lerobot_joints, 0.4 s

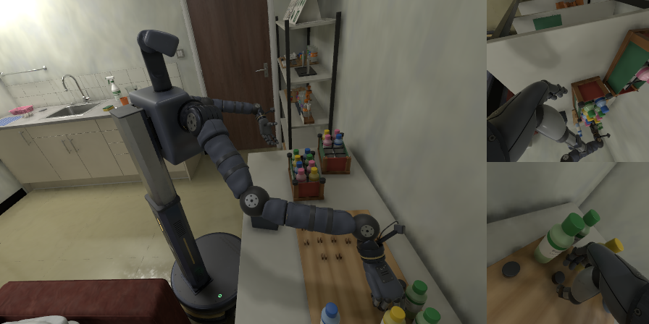R joints -17 51 49 51 11 -68 66, 134 -862 848, 0 0 -100, -47 -88 0, 39, tips 15 20 124, 24 74 125, 6 74 125, -10 41 66, -21 39 59. L joints 67 10 -85 46 -46 67 -89, 575 -94 972, -28 -96 7, 9 5 99, 96, tips 15 12 123, 21 -106 124, 4 -106 125, -13 -107 122, -28 -104 102. Torso joints 773. Base. Camera -310 -907 1572, 51 67 -54, 73 -67 -13
{"right_j1.pos": -16.8, "right_j2.pos": 51.1, "right_j3.pos": 49.5, "right_j4.pos": 51.4, "right_j5.pos": 11.2, "right_j6.pos": -68.2, "right_j7.pos": 66.5, "right_grip.pos": 40, "right_thumb_x.pos": 15.1, "right_thumb_y.pos": 19.9, "right_thumb_z.pos": 124.1, "right_index_x.pos": 23.7, "right_index_y.pos": 73.6, "right_index_z.pos": 124.9, "right_middle_x.pos": 5.8, "right_middle_y.pos": 73.9, "right_middle_z.pos": 124.9, "right_ring_x.pos": -10.0, "right_ring_y.pos": 40.6, "right_ring_z.pos": 66.2, "right_little_x.pos": -21.2, "right_little_y.pos": 39.5, "right_little_z.pos": 59.4, "left_j1.pos": 67.5, "left_j2.pos": 10.4, "left_j3.pos": -85.3, "left_j4.pos": 45.9, "left_j5.pos": -46.5, "left_j6.pos": 67.5, "left_j7.pos": -88.6, "left_grip.pos": 100, "left_thumb_x.pos": 15.1, "left_thumb_y.pos": 12.0, "left_thumb_z.pos": 123.1, "left_index_x.pos": 21.1, "left_index_y.pos": -105.7, "left_index_z.pos": 124.2, "left_middle_x.pos": 4.0, "left_middle_y.pos": -106.2, "left_middle_z.pos": 125.3, "left_ring_x.pos": -12.5, "left_ring_y.pos": -106.9, "left_ring_z.pos": 121.5, "left_little_x.pos": -28.1, "left_little_y.pos": -104.4, "left_little_z.pos": 102.2, "t1.pos": 773.0, "forward.pos": 0.0, "left.pos": 0.0, "turn_left.pos": 0.0}

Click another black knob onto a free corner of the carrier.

{"right_j1.pos": -16.3, "right_j2.pos": 51.0, "right_j3.pos": 49.1, "right_j4.pos": 51.2, "right_j5.pos": 10.7, "right_j6.pos": -68.1, "right_j7.pos": 67.2, "right_grip.pos": 40, "right_thumb_x.pos": 14.7, "right_thumb_y.pos": 19.4, "right_thumb_z.pos": 124.1, "right_index_x.pos": 23.7, "right_index_y.pos": 73.6, "right_index_z.pos": 124.9, "right_middle_x.pos": 5.8, "right_middle_y.pos": 73.9, "right_middle_z.pos": 124.8, "right_ring_x.pos": -10.0, "right_ring_y.pos": 40.7, "right_ring_z.pos": 65.9, "right_little_x.pos": -20.9, "right_little_y.pos": 39.5, "right_little_z.pos": 59.5, "left_j1.pos": 67.5, "left_j2.pos": 10.4, "left_j3.pos": -85.3, "left_j4.pos": 45.8, "left_j5.pos": -46.4, "left_j6.pos": 67.5, "left_j7.pos": -88.6, "left_grip.pos": 100, "left_thumb_x.pos": 15.1, "left_thumb_y.pos": 12.0, "left_thumb_z.pos": 123.1, "left_index_x.pos": 21.1, "left_index_y.pos": -105.7, "left_index_z.pos": 124.2, "left_middle_x.pos": 4.0, "left_middle_y.pos": -106.2, "left_middle_z.pos": 125.3, "left_ring_x.pos": -12.5, "left_ring_y.pos": -106.9, "left_ring_z.pos": 121.5, "left_little_x.pos": -28.1, "left_little_y.pos": -104.4, "left_little_z.pos": 102.2, "t1.pos": 772.9, "forward.pos": 0.0, "left.pos": 0.0, "turn_left.pos": 0.0}
